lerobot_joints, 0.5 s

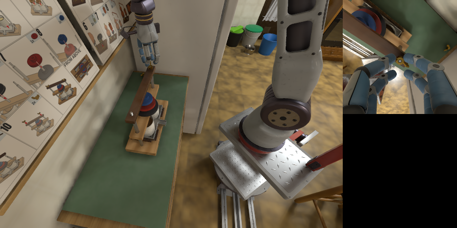R joints 60 18 100 0 63 33, 524 -447 314, 0 1 -100, -4 -100 -1, 14, tips 18 -15 146, 18 15 147, -18 15 147, -18 -15 147. Torso joints 454. Base. Camera 742 96 688, -31 -53 -79, -86 51 0
{"j1.pos": 59.6, "j2.pos": 17.9, "j3.pos": 99.8, "j4.pos": 0.2, "j5.pos": 62.5, "j6.pos": 32.9, "grip.pos": 11, "thumb_x.pos": 18.4, "thumb_y.pos": -14.7, "thumb_z.pos": 146.4, "index_x.pos": 18.4, "index_y.pos": 14.9, "index_z.pos": 146.9, "middle_x.pos": -18.4, "middle_y.pos": 15.3, "middle_z.pos": 146.7, "ring_x.pos": -18.4, "ring_y.pos": -14.7, "ring_z.pos": 146.6, "t1.pos": 454.2, "forward.pos": 0.0, "left.pos": 0.0, "turn_left.pos": 0.0}

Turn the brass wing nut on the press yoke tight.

{"j1.pos": 59.6, "j2.pos": 18.4, "j3.pos": 101.1, "j4.pos": 0.3, "j5.pos": 60.5, "j6.pos": -20.6, "grip.pos": 11, "thumb_x.pos": 18.3, "thumb_y.pos": -14.7, "thumb_z.pos": 146.3, "index_x.pos": 18.4, "index_y.pos": 14.3, "index_z.pos": 147.0, "middle_x.pos": -18.4, "middle_y.pos": 15.3, "middle_z.pos": 146.8, "ring_x.pos": -18.4, "ring_y.pos": -15.4, "ring_z.pos": 147.0, "t1.pos": 454.2, "forward.pos": 0.0, "left.pos": 0.0, "turn_left.pos": 0.0}
